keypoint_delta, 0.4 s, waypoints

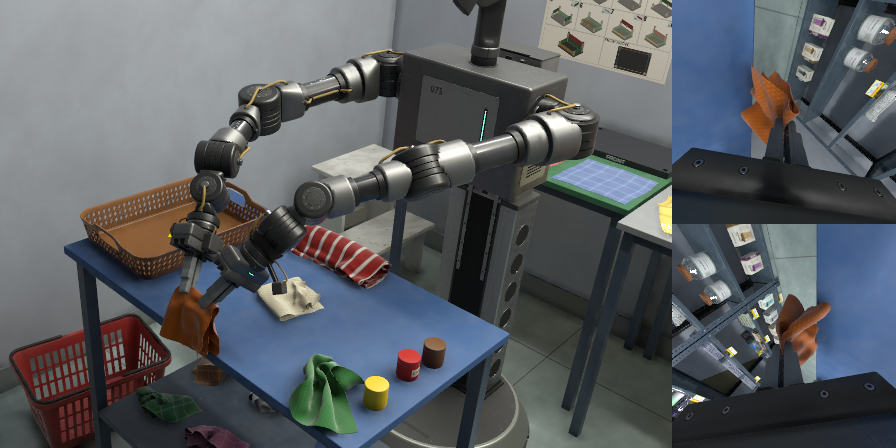R -242 839 1282, -12 68 -72, 50 67 55, 3. L -196 843 1240, -68 70 -22, -51 -67 -54, 4. Base. Camera 947, 3 47 88, 100 -7 0

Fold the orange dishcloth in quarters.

R521505522497497497502503502 L520503522502503502497497497 B500500500
